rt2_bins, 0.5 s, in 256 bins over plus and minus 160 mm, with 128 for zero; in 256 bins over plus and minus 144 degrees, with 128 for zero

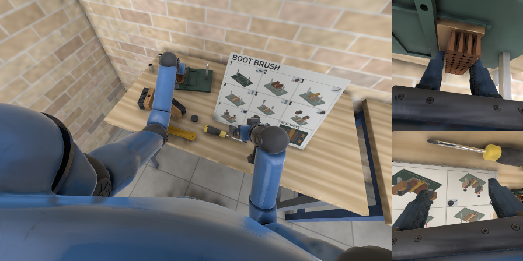R 469 -70 93, 60 22 -77, -35 94 0, 94. L 760 318 48, 64 10 -77, -16 99 0, 43. Base. Head 17 59. Camera 95 19 635, 49 15 -86, 29 -96 0

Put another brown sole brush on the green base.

0 128 128 128 128 128 128 0 123 127 142 128 128 128 129 128 128 128 128 128
